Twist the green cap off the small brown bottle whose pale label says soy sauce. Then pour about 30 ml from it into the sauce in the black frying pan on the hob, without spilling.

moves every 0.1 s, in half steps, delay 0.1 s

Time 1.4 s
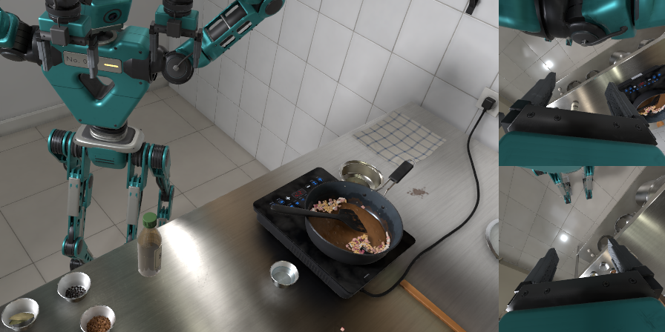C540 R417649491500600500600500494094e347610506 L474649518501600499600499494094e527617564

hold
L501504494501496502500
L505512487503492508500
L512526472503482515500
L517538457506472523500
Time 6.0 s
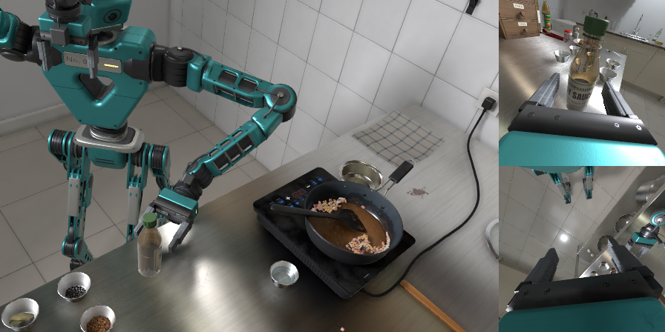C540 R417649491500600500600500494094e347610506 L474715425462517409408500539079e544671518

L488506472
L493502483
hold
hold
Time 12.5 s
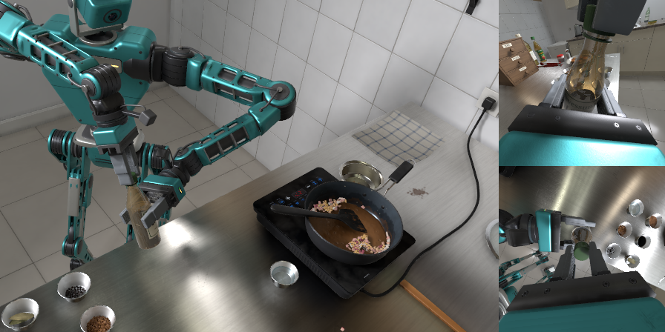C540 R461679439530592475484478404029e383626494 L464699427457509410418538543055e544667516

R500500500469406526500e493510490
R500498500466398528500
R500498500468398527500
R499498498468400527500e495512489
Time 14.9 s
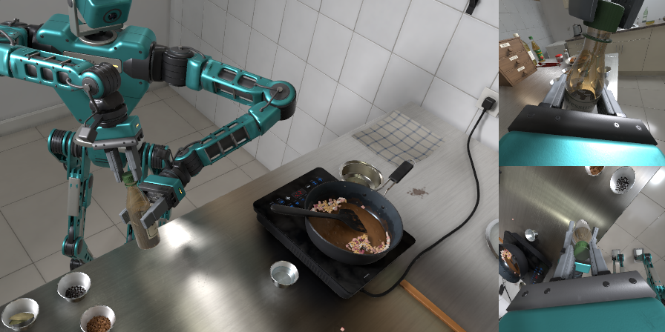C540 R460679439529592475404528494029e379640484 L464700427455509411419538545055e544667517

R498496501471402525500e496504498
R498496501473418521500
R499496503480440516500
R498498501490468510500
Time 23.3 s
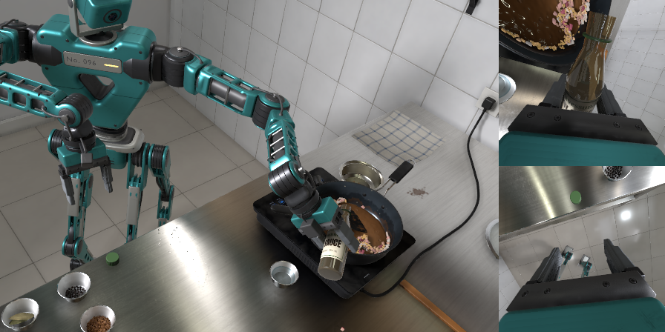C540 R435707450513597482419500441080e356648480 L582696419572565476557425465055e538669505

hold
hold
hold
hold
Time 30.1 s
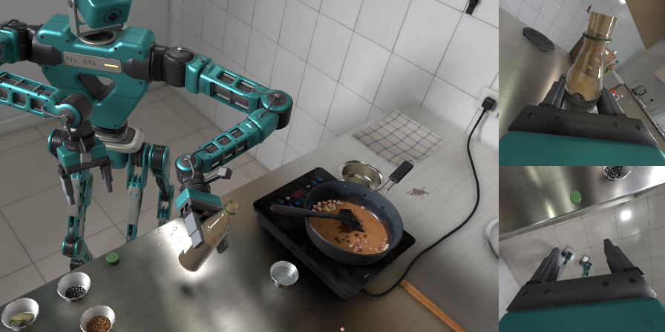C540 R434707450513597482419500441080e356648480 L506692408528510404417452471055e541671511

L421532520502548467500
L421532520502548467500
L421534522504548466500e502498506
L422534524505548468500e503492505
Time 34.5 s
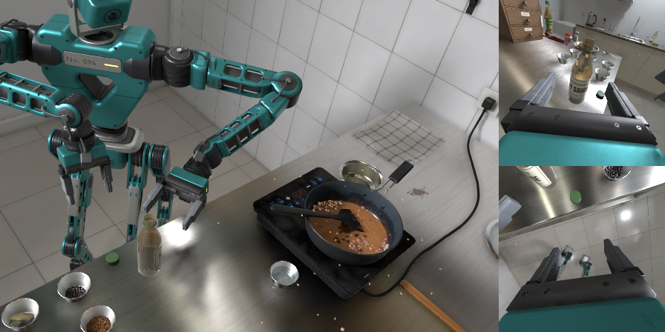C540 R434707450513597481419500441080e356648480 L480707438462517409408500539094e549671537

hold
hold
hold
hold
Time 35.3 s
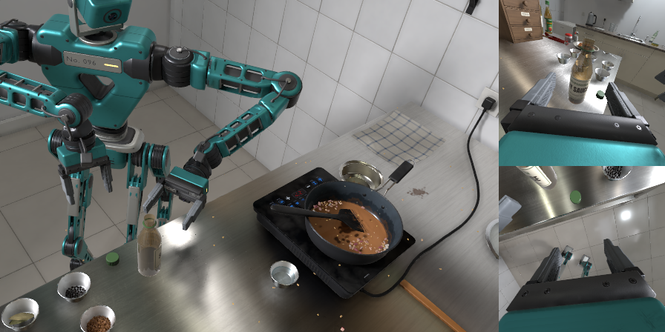C540 R434707450513597481419500441080e356648480 L480707438462517409408500539094e549671537

done
